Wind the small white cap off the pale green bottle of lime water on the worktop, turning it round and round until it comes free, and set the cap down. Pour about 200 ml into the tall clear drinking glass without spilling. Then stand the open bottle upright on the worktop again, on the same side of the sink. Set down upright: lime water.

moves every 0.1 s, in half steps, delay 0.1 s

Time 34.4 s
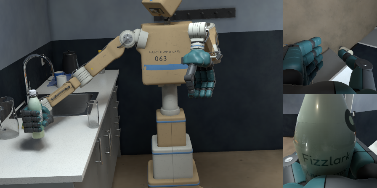C516 R362653670504499400400500496011t500435679i543472642m514472642r486472642l457472642e403629805 L552613640492593464447466422049t500539680i543465684m514465684r486465684l457465684e582591733

R519552564503502500500
R519548544
R516538529
R511524516503500500500
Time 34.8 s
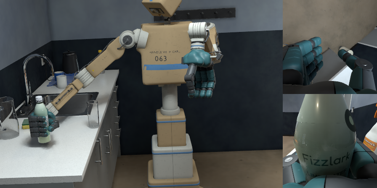C516 R365664680503500400400500497011t500435679i543472642m514472642r486472642l457472642e405634813 L552613640492593464447466422049t500539680i543465684m514465684r486465684l457465684e582591733

R508514509
R506504505
hold
R503492502503498500500
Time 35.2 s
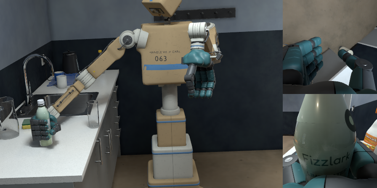C516 R365667681503500400400500497011t500435679i543472642m514472642r486472642l457472642e406635813 L552613640492593464447466422049t500539680i543465684m514465684r486465684l457465684e582591733

hold
hold
hold
R505496504
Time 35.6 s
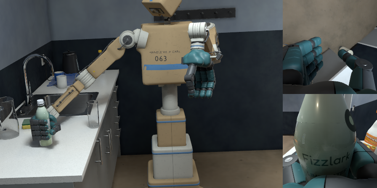C516 R365667681504501400400500496011t500435679i543472642m514472642r486472642l457472642e406634812 L552613640492593464447466422049t500539680i543465684m514465684r486465684l457465684e582591733

R505498504
R505500504
R502502504
R505494504 L504498505
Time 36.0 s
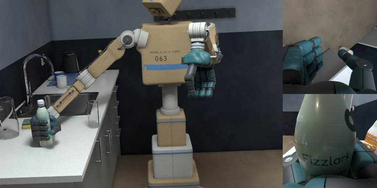C516 R365668681504501400400500496011t500435679i543472642m514472642r486472642l457472642e406635812 L552613640492593464447466422049t500539680i543465684m514465684r486465684l457465684e582591733

R502492504
L502498504
hold
R505492504
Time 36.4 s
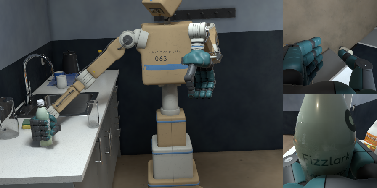C516 R365668681504501400400500496011t500435679i543472642m514472642r486472642l457472642e406635812 L552613640492593464447466422049t500539680i543465684m514465684r486465684l457465684e582591733

hold
Rt500492500i500504508m500504508r500504508l500504508
R502494504t500479498i500511513m500511513r500511513l500511513
Rt500474496i500511513m500511513r500511513l500511513
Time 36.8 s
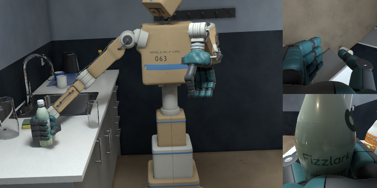C516 R365668681504501400400500496020t500429679i543475649m514475649r486475649l457475649e406635812 L552613640492593464447466422049t500539680i543465684m514465684r486465684l457465684e582591733

Rt500472493i500512512m500512512r500512512l500512512
R502496504498500499500t500474491i500513511m500513511r500513511l500513511
Rt500481493i500514511m500514511r500514511l500514511
R503496502t500494499i500514510m500514510r500514510l500514510
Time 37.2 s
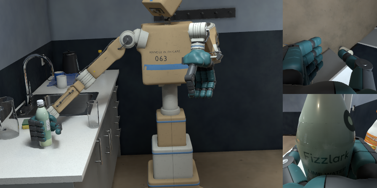C516 R365668681504500400400501496063t500401672i543490663m514490663r486490663l457490663e406635812 L552613640492593464447466422049t500539680i543465684m514465684r486465684l457465684e582591733

Rt500513506i500515510m500515510r500515510l500515510
Rt500530510i500516509m500516509r500516509l500516509
Rt500533509i500516508m500516508r500516508l500516508
Rt500533506i500517507m500517507r500517507l500517507
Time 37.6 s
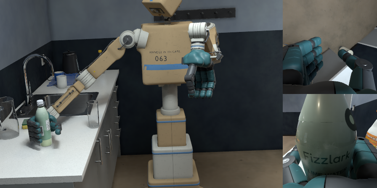C516 R365668681504500400400501496064t500418679i543508674m514508674r486508674l457508674e406635812 L552613640492593464447466422049t500539680i543465684m514465684r486465684l457465684e582591733

Rt500529502i500517506m500517506r500517506l500517506
Rt500517500i500518506m500518506r500518506l500518506
Rt500498498i500518505m500518505r500518505l500518505
Rt500475494i500518504m500518504r500518504l500518504
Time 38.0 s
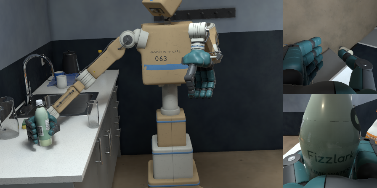C516 R365668681504500400400501496062t500441681i543529681m514529681r486529681l457529681e406635812 L552613640492593464447466422049t500539680i543465684m514465684r486465684l457465684e582591733

Rt500489499i500518502m500518502r500518502l500518502
R504494505500500503500t500511500i500518501m500518501r500518501l500518501
R504492505t500515501i500519500m500519500r500519500l500519500
R502492507502500501500t500510501i500519500m500519500r500519500l500519500
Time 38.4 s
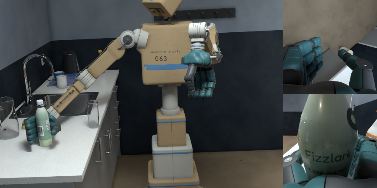C516 R365668681503501400400500497088t500437680i543550684m514550684r486550684l457550684e406635812 L552613640492593464447466422049t500539680i543465684m514465684r486465684l457465684e582591733

R502494507t500496501i500519500m500519500r500519500l500519500
R504494508t500489501i500516500m500516500r500516500l500516500
R504494508t500487501i500510500m500510500r500510500l500510500
R504492515t500487500
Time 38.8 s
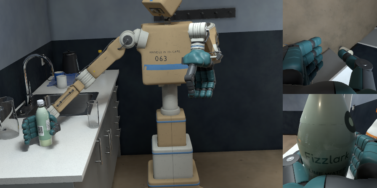C516 R365668682503501400400500497112t500432681i543570684m514570684r486570684l457570684e406634814 L552613640492593464447466422049t500539680i543465684m514465684r486465684l457465684e582591733

R503490522499498502500t500490500
R502484537499496502500t500495499
R502478554497494500500t500499499
R501472568497490500500t500501499
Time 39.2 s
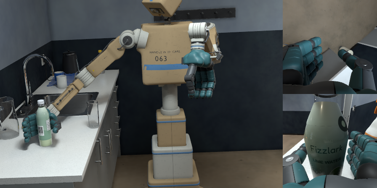C516 R365666689506501400400500494121t500424681i543571684m514571684r486571684l457571684e403632821 L552613640492593464447466422049t500539680i543465684m514465684r486465684l457465684e582591733

R498468576497486500500
R494462578497482500500
R491458578498480499500
R490458570500482500500
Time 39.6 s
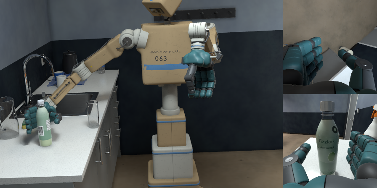C516 R363659705517500402402500483120t500425680i543571684m514571684r486571684l457571684e397623832 L552613640492593464447466422049t500539680i543465684m514465684r486465684l457465684e582591733

R492462561499484502500
R495470546497488500500
R496480532498492499500
R501486516
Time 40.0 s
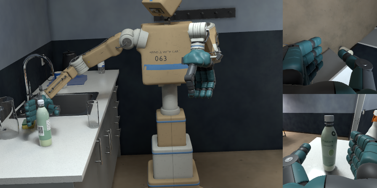C516 R361654715526501403403500474120t500425680i543571684m514571684r486571684l457571684e394617836 L552613640492593464447466422049t500539680i543465684m514465684r486465684l457465684e582591733

R502492507
R505494504499498502500
hold
hold
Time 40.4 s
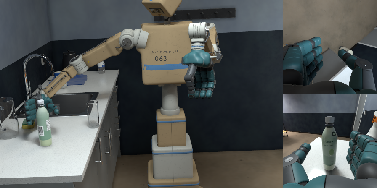C516 R361654715527501404404500473120t500425680i543571684m514571684r486571684l457571684e394616836 L552613640492593464447466422049t500539680i543465684m514465684r486465684l457465684e582591733

R502482504496498499500t500502500i500499500m500499500r500499500l500499500
R499464504492496501500t500508500i500493500m500493500r500493500l500493500
R497442508488494503500t500512500i500489500m500489500r500489500l500489500
R494422511482490504500t500512500i500489500m500489500r500489500l500489500
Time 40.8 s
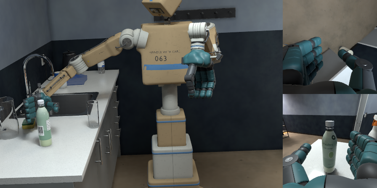C516 R361648716530496405405498470110t500430680i543566684m514566684r486566684l457566684e393614835 L552613640492593464447466422049t500539680i543465684m514465684r486465684l457465684e582591733

R496400512477486508500t500512500i500489500m500489500r500489500l500489500
R500386510473482512500t500512500i500488500m500488500r500488500l500488500
R510386507473476520500t500512500i500488500m500488500r500488500l500488500
R524396501475470526500t500512500i500488500m500488500r500488500l500488500
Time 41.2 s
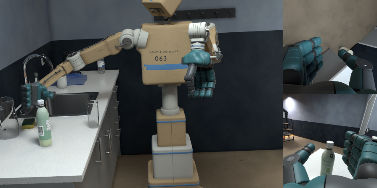C516 R360626717544483412410483459084t500443680i543552684m514552684r486552684l457552684e390608829 L552613640492593464447466422049t500539680i543465684m514465684r486465684l457465684e582591733

R543414490480466530500t500512500i500488500m500488500r500488500l500488500
R558434479488464533500t500512500i500488500m500488500r500488500l500488500
R572458471497464538500t500512500i500495500m500495500r500495500l500495500
R578476466502464541500t500510500i500495500m500495500r500495500l500495500
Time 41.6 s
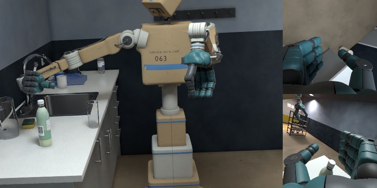C516 R371613713568489428431458441059t500454680i543540684m514540684r486540684l457540684e389604815 L552613640492593464447466422049t500539680i543465684m514465684r486465684l457465684e582591733

R576490465508466543500t500505500i500496500m500496500r500496500l500496500 L504496505
R573498462510468543500t500501500i500499500m500499500r500499500l500499500
R564502465511472546500t500506499i500496499m500496499r500496499l500496499
R555504466511476548500t500502500i500498500m500498500r500498500l500498500
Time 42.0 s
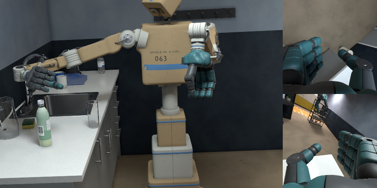C516 R386614705582517446463445425052t500459680i543537684m514537684r486537684l457537684e390599801 L552613640492593464447466422049t500539680i543465684m514465684r486465684l457465684e582591733

R543502470512480551500t500505499i500497499m500497499r500497499l500497499
R532498471510482553500t500509498i500495499m500495499r500495499l500495499
R519494474510486553500t500500501i500501500m500501500r500501500l500501500
R508492476509488554500t500499500i500501500m500501500r500501500l500501500
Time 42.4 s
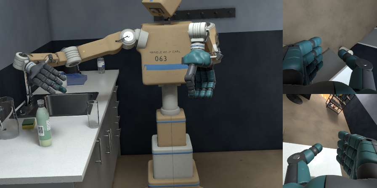C516 R392615698576552460496443418042t500465679i543533683m514533683r486533683l457533683e392594791 L552613640492593464447466422049t500539680i543465684m514465684r486465684l457465684e582591733

R494488478505492556500t500496501
R486482479504494555500
R475476484504498555500
R467474488504500555500t500499500
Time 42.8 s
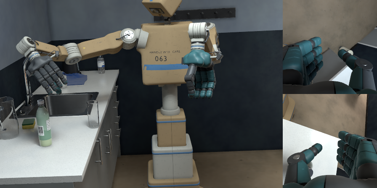C516 R388613692550579465522449417047t500462680i543535683m514535683r486535683l457535683e394588785 L552613640492593464447466422049t500539680i543465684m514465684r486465684l457465684e582591733

R457474498505502554500
R451478506506502552500
R446488519510504547500
R446500529514508541500
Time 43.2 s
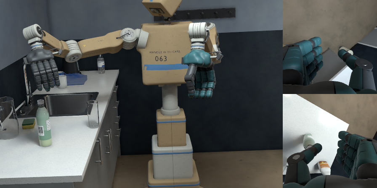C516 R376610692516594469537465414048t500462680i543535683m514535683r486535683l457535683e395585782 L552613640492593464447466422049t500539680i543465684m514465684r486465684l457465684e582591733

R452510534519512532500
R466518535519514522500
R481520528514514511500
R493518522512512504500
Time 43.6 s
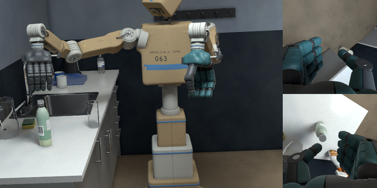C516 R367613698497598480533482407048t500462680i543535683m514535683r486535683l457535683e395586781 L552613640492593464447466422049t500539680i543465684m514465684r486465684l457465684e582591733

R502510514
hold
hold
hold
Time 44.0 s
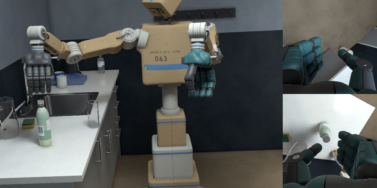C516 R367615699496598483531485406048t500462680i543535683m514535683r486535683l457535683e396587781 L552613640492593464447466422049t500539680i543465684m514465684r486465684l457465684e582591733

hold
hold
R502498507
hold
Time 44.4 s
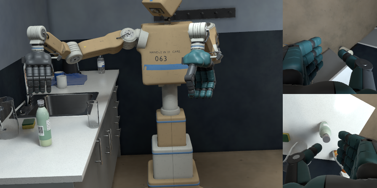C516 R367615699497598483531485406048t500462680i543535683m514535683r486535683l457535683e396587781 L552613640492593464447466422049t500539680i543465684m514465684r486465684l457465684e582591733

hold
R502496507
hold
R504498505
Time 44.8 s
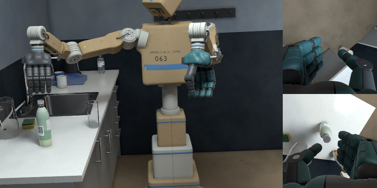C516 R366615699497598483531485406048t500462680i543535683m514535683r486535683l457535683e396587781 L552613640492593464447466422049t500539680i543465684m514465684r486465684l457465684e582591733

R504502505
R505510506500502500500
R505522506503502500500
R504532508503500500500
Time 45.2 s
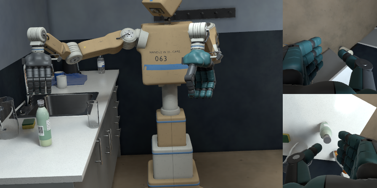C516 R367618700497599484530486406048t500462680i543535683m514535683r486535683l457535683e396589782 L552613640492593464447466422049t500539680i543465684m514465684r486465684l457465684e582591733

R504534508503500500500
R504530508
R505524506
R505522506
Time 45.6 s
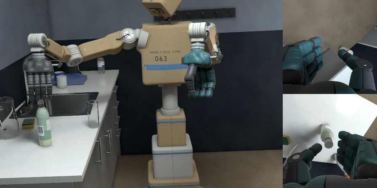C516 R367626700497599485530487406048t500462680i543535683m514535683r486535683l457535683e396592783 L552613640492593464447466422049t500539680i543465684m514465684r486465684l457465684e582591733

R504518505500500500500
R504516505
R502510504
R502506504
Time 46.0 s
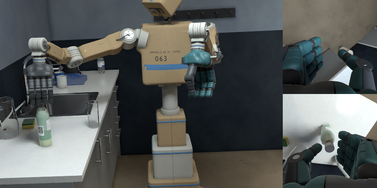C516 R367630700497599486530487406048t500462680i543535683m514535683r486535683l457535683e396594784 L552613640492593464447466422049t500539680i543465684m514465684r486465684l457465684e582591733

hold
hold
hold
hold
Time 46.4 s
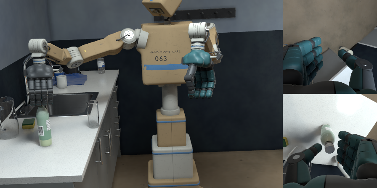C516 R367631700497599486530487406048t500462680i543535683m514535683r486535683l457535683e396595784 L552613640492593464447466422049t500539680i543465684m514465684r486465684l457465684e582591733

Rt500503500i500498500m500498500r500498500l500498500
Rt500505500i500496500m500496500r500496500l500496500
hold
Rt500505500i500496500m500496500r500496500l500496500
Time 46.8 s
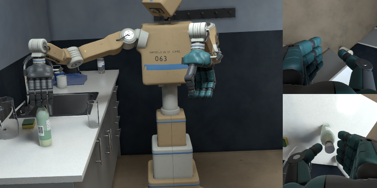C516 R367631700497599486530487406042t500464680i543532683m514532683r486532683l457532683e396595784 L552613640492593464447466422049t500539680i543465684m514465684r486465684l457465684e582591733

Rt500505500i500496500m500496500r500496500l500496500
Rt500505500i500496500m500496500r500496500l500496500
Rt500505500i500496500m500496500r500496500l500496500
Rt500504500i500496500m500496500r500496500l500496500
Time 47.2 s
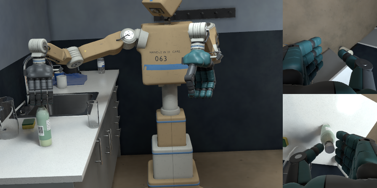C516 R367631700497599486530487406033t500469680i543528683m514528683r486528683l457528683e396595784 L552613640492593464447466422049t500539680i543465684m514465684r486465684l457465684e582591733

Rt500504500i500496500m500496500r500496500l500496500
Rt500504500i500496500m500496500r500496500l500496500
Rt500499500i500496500m500496500r500496500l500496500
Rt500499500i500496500m500496500r500500501l500496500
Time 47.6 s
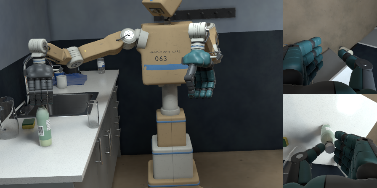C516 R367631700497599486530487406026t500472680i543523683m514523683r486523683l457523683e396595784 L552613640492593464447466422049t500539680i543465684m514465684r486465684l457465684e582591733

Ri500496500m500496500r500502500l500496500
R504496505i500496500m500496500l500496500
Ri500496500m500496500r500503500l500496500
Ri500496500m500496500l500496500
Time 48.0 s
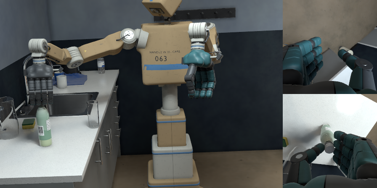C516 R367631700497599486530487406026t500470680i543522683m514522683r486522683l457522683e396595784 L552613640492593464447466422049t500539680i543465684m514465684r486465684l457465684e582591733

Ri500496500m500496500l500496500
Ri500495500m500495500l500495500
hold
Ri500495500m500495500l500495500
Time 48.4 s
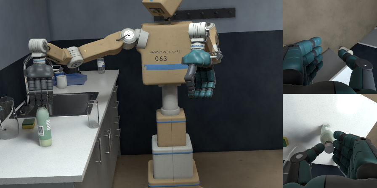C516 R367631700497599486530487406025t500470680i543520684m514520684r486520684l457520684e396594784 L552613640492593464447466422049t500539680i543465684m514465684r486465684l457465684e582591733

Ri500495500m500495500l500495500
Ri500495500m500495500l500495500
Ri500494500m500494500l500494500
Rt500501500
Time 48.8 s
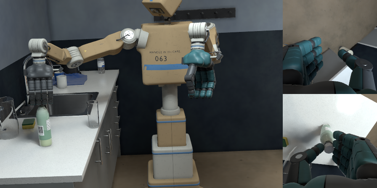C516 R367631700497599486530487406024t500469680i543519684m514519684r486519684l457519684e396594784 L552613640492593464447466422049t500539680i543465684m514465684r486465684l457465684e582591733

hold
Rt500501500i500494500m500494500l500494500
Ri500493499m500493499l500493499
hold
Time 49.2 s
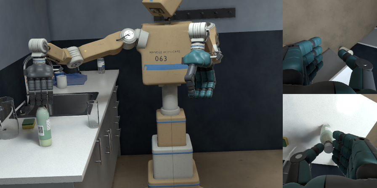C516 R367630700497599486530487406024t500468681i543518684m514518684r486518684l457518684e396594784 L552613640492593464447466422049t500539680i543465684m514465684r486465684l457465684e582591733

hold
hold
hold
hold
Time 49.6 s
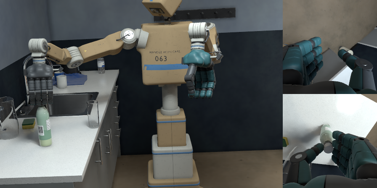C516 R367630700497599486530487406024t500468681i543518684m514518684r486518684l457518684e396594784 L552613640492593464447466422049t500539680i543465684m514465684r486465684l457465684e582591733

hold
hold
Rt500506498i500497499m500497499r500497499l500497499
Rt500511497i500494498m500494498r500494498l500494498
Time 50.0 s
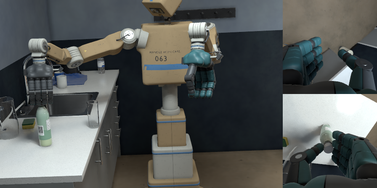C516 R367630700497599486530487406024t500468681i543518684m514518684r486518684l457518684e396594784 L552613640492593464447466422049t500539680i543465684m514465684r486465684l457465684e582591733

Rt500516495i500493497m500493497r500493497l500493497
R504492505
R504486505
R502476504
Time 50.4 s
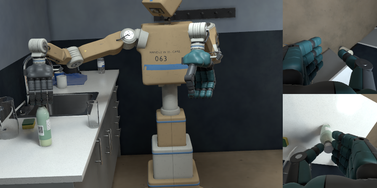C516 R367630700497599486530487405021t500469680i543516683m514516683r486517683l457516683e396594784 L552613640492593464447466422049t500539680i543465684m514465684r486465684l457465684e582591733

R504466505
R504464505
R505466506
R504476505
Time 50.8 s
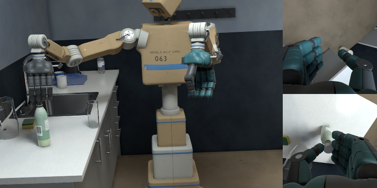C516 R367624700497599486530487406021t500469680i543516683m514516683r486516683l457516683e396591783 L553613640492593464447466422049t500539680i543465684m514465684r486465684l457465684e582592733

R503486502
R503494502
hold
hold
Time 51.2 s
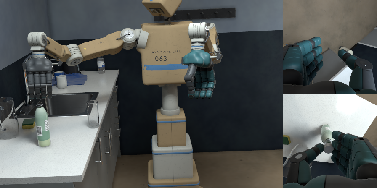C516 R367623700497599486530487405021t500469680i543516683m514516683r486516683l457516683e396591782 L552613639492593464447466422049t500539680i543465684m514465684r486465684l457465684e582591733

hold
hold
hold
R512494507
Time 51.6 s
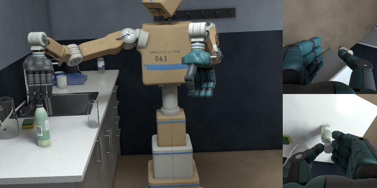C516 R367623700497599486530487406021t500469680i543516683m514516683r486516683l457516683e396591782 L552613640492593464447466422049t500539680i543465684m514465684r486465684l457465684e582591733

R524494508
R544498508497496500500
R558506506496492499500
R568522503497488498500
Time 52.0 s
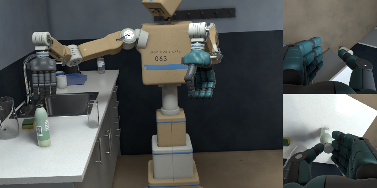C516 R375623701497599484533486407021t500469680i543516683m514516683r486516683l457516683e394593786 L552613640492593464447466422049t500539680i543465684m514465684r486465684l457465684e582591733

R572536501498486496500
R566554505501486496500
R554568511502488494500
R542578521504494495500
